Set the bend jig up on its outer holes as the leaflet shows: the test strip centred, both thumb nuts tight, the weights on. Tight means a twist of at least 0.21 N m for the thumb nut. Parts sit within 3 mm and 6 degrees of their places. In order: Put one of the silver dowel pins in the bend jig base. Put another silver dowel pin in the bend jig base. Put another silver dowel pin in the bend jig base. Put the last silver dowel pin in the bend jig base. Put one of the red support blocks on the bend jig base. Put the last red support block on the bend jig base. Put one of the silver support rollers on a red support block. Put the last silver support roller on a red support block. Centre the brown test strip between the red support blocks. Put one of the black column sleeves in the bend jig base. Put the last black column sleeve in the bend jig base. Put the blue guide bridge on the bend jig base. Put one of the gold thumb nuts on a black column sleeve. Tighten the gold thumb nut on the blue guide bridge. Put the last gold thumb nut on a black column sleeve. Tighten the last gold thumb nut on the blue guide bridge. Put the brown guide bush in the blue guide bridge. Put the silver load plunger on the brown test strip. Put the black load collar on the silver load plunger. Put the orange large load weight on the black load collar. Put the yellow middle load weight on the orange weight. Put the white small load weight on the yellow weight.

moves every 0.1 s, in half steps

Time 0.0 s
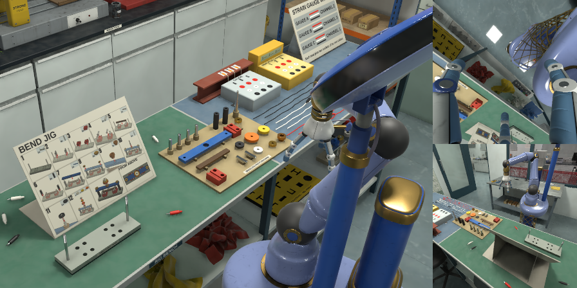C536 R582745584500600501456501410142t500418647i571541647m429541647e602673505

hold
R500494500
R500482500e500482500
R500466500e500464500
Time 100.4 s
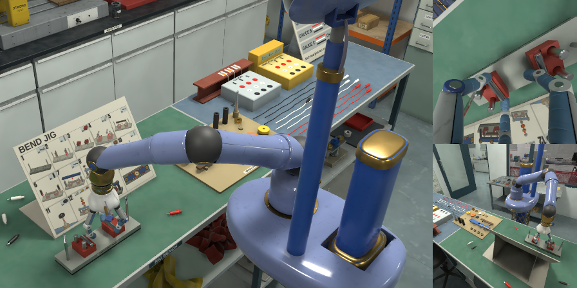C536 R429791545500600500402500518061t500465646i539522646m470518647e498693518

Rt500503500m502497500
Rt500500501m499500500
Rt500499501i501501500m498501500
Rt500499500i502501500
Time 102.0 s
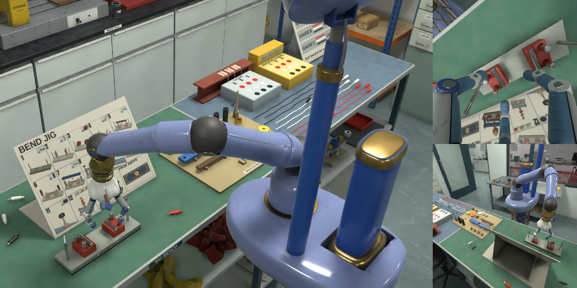C536 R430778546499600500402500519072t500456647i538522647m462522647e501686519

R529400537500510498500
R543414556500512498500
R559442579502514498500
R570474591502514498500e525458521
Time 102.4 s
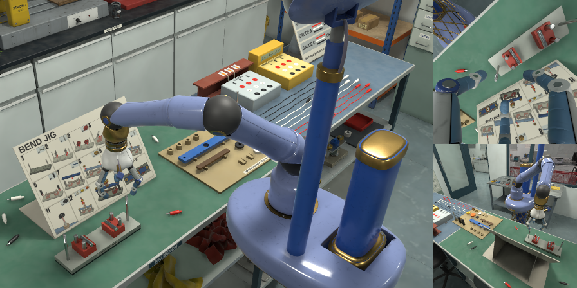C536 R440762559500600500404500528072t500456647i538522647m462522647e508674523

R574502594500514498500e515470523
R575518596502514498500e506478527
R573526598502516498500e499484531
R572530594502516500500e493490534
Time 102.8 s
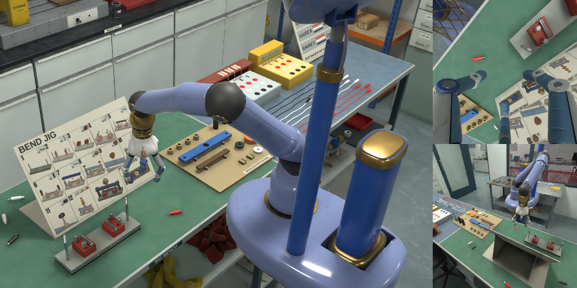C536 R454765577500600500407500537072t500456647i538522647m462522647e510668529

R572530594502518500500e490494539
R573530596502518498500e485496544
R572530594502516498500e482500549
R572530594502516500500e481502553
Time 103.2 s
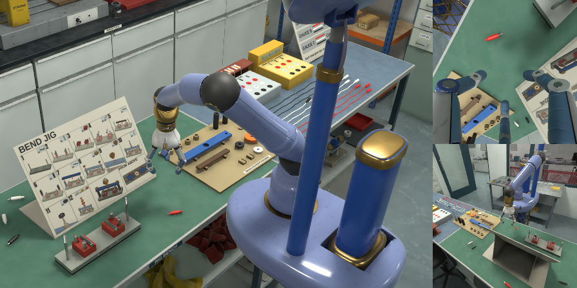C536 R471773600500600500413500549072t500456647i538522647m462522647e507667539

R572528594502516500500e479506560
R572528594502516500500e478510566
R572528592502514500500e479514570
R572528592502514500500e480518576
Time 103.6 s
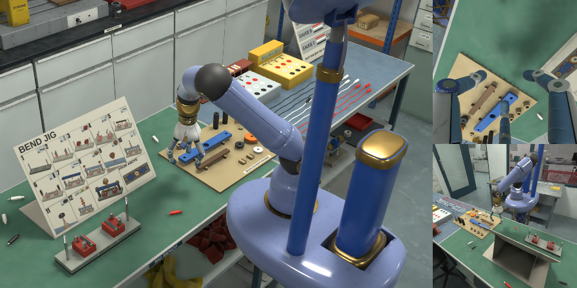C536 R487779620500600500419500559072t500456647i538522647m462522647e503669553

R572528594502514500500e483520582
R570528593502512498500e488524585
R567528587500510498500e492526584
R561526579502508500500e497526579
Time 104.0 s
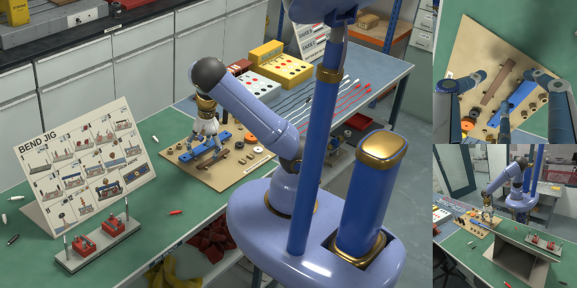C536 R501786640500600500424501565072t500456647i538522647m462522647e500674572

R543530556e497524558
R524532532502502500500e494524538
R509522512
hold
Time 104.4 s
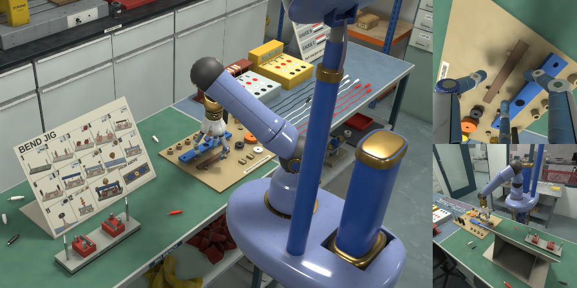C536 R506791646500600500425500567072t500456647i538522647m462522647e499678581

hold
hold
hold
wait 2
R500514500498502500500t500505500i495497500m505497500
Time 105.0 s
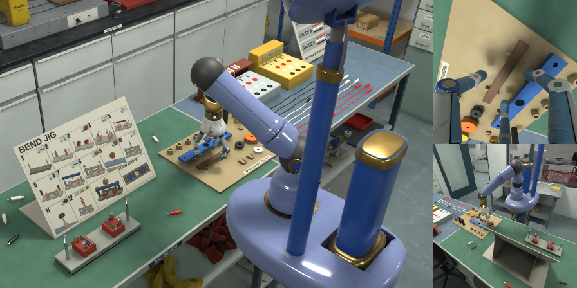C536 R506791646500600501425500567072t500456647i538522647m462522647e499678581

R502528500t500511500i490494500m510494500
R500532500t500503500i499499500m502499500
R500526500t500506499i492496498m508495498
R500514500t500502500i498499500m502499500
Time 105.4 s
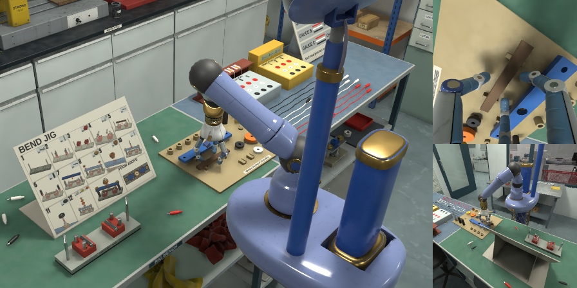C536 R506797646500600500426500567059t500462646i533519646m468518647e498682584

Rt500505500i496498500m504498500
Rt500501500i500500501m501500500
Rt500507498i490494497m510494497
Rt500509501i494496501m506497501
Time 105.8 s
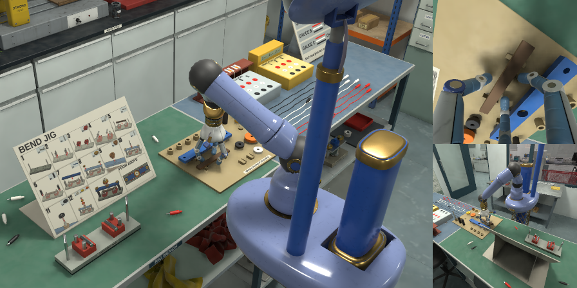C536 R506798646500600500426500567049t500467646i528516646m473516646e498682584

Rt500507501m504497501
Rt500507501i495497501m504497501
Rt500505500i495497501m505497501
Rt500504500i495497501
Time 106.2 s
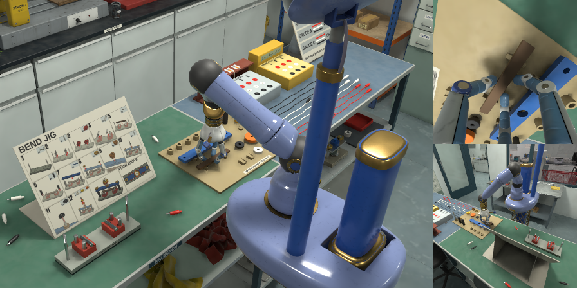C536 R506798646500600500426500567032t500476647i521512647m479512647e498682584

Rt500505499i495497500m505497500
Rt500506499i493496499m506496499
Rt500508498i493496498m506496499
Rt500508497i493496498m506496499
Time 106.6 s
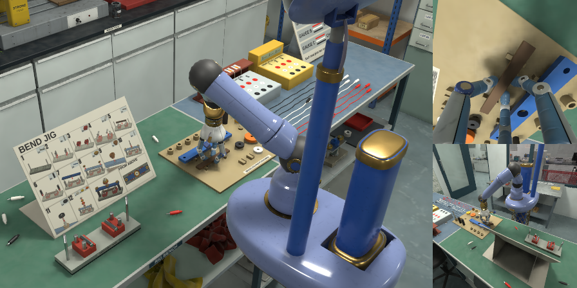C536 R506798646500600500426500567025t500478647i517510648m483511648e498682584

Rt500509497m506495499
Rt500509496m506493498
Rt500509495m507491496
Rm506489495
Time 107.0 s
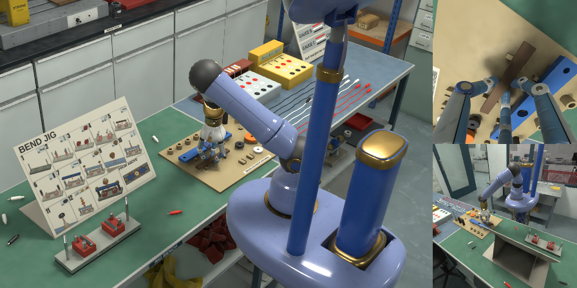C536 R506798646500600500426500567021t500479647i514511647m486510648e498682584

R500496498
R497474495
R488452484e507474466
R466448456e503468440
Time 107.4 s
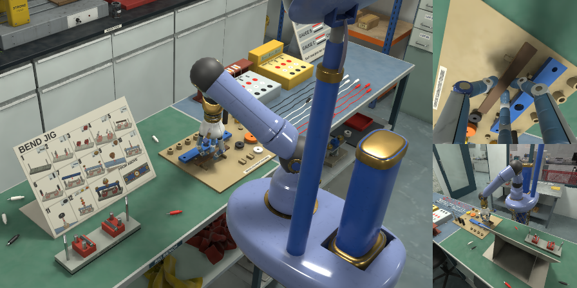C536 R504791644500600500426500567021t500478646i513511647m486508648e499679581

R443456429e500468418
R431464411500498500500e502472409
R428468406e506478408
R428468408e509482412
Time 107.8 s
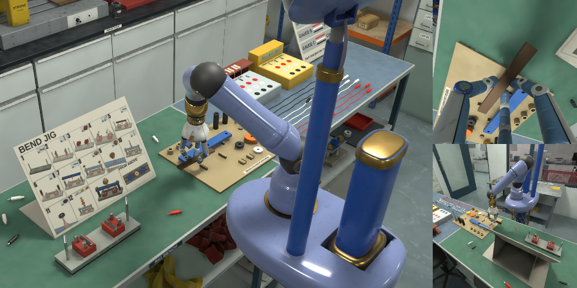C536 R489783625500600500425500567021t500478646i513511647m486508648e500672562

R426470406498500500500e512488415
R426470406e515490421
R426468406e518494426
R426468408e517496431
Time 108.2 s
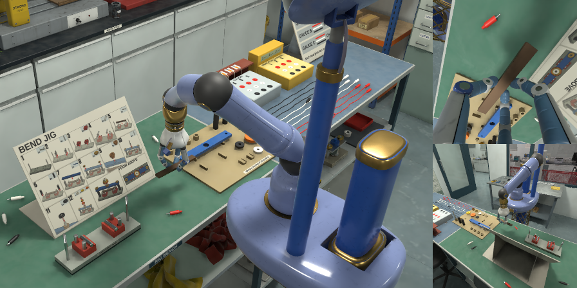C536 R473777604500600500425500567021t500478646i513511647m486508648e503670544

R426468406498498502500e517500437
R426468408e516504443
R426470408e515508449
R426470408e510512455
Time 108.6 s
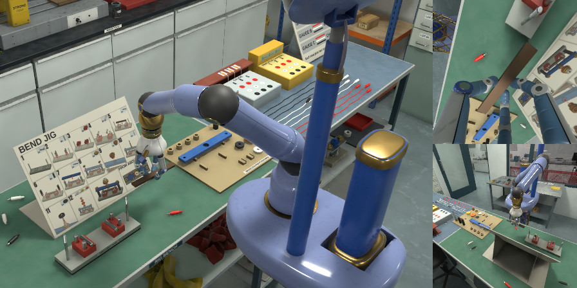C536 R457770584500600500425500566021t500478646i513511647m486508648e507671531

R426468406e507514459
R426468406498498500500e502518465
R426468406e499520469
R426470406e494524475
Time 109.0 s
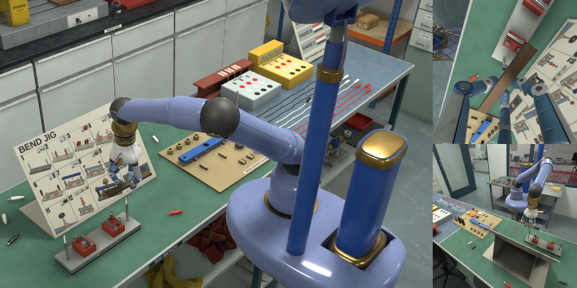C536 R441763563501600500425500566021t500478646i513511647m486508648e507675522

R426478408e487530480
R426502408498498502500e478542484
R432530415e471552488
R447562438e471558488
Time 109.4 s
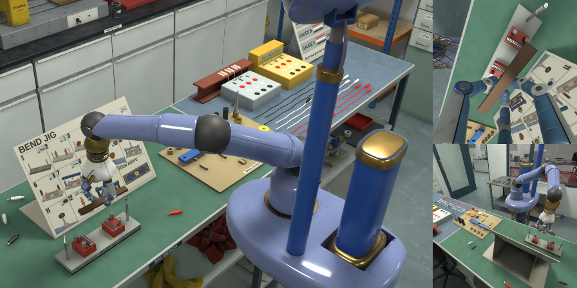C536 R426766544501600500424500565021t500478646i513511647m486508648e503685518

R466584460
R484578483
R495558495
R500530502
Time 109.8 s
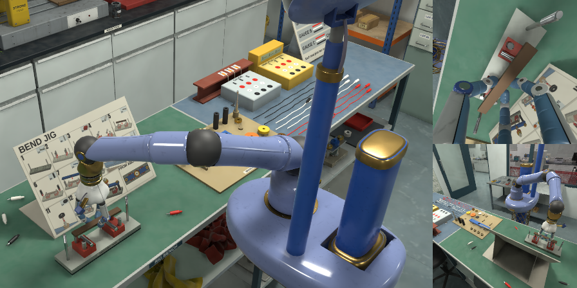C536 R423781540500600500424501565021t500478646i513511647m486508648e498694517

hold
R500500502
hold
hold
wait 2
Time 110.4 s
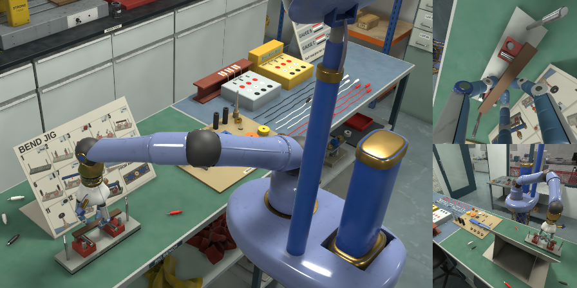C536 R423782541500600499424500565021t500478646i513511647m486508648e498694517

hold
hold
R502502500502492502500
R502508500502486502500
R502510500500488502500
